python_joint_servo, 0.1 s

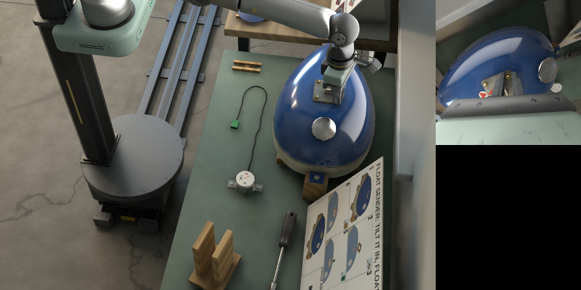R joints 28 71 34 32 -33 77 7, 747 -244 225, 9 -3 -100, -29 -96 0, 14. Torso joints 583. Camera 680 -1315 1399, -14 59 -80, 98 19 -4
arm.servo_j([0.484, 1.239, 0.592, 0.564, -0.578, 1.336, 0.120])
arm.gripper.move(0.014)
torso.move(0.583)

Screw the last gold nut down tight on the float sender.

arm.servo_j([0.496, 1.237, 0.625, 0.580, -0.609, 1.330, -0.257])
